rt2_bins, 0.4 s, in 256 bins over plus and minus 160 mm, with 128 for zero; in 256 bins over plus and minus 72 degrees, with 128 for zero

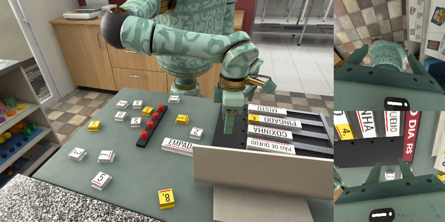R 473 -364 932, 2 0 -100, 58 -82 1, 50. L 345 44 734, 0 0 -100, 0 -100 0, 110. Base. Camera 683 -794 1312, -60 55 -58, 71 70 -6

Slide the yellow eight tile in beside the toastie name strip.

0 113 48 130 128 128 141 140 128 128 128 128 128 128 0 128 128 128
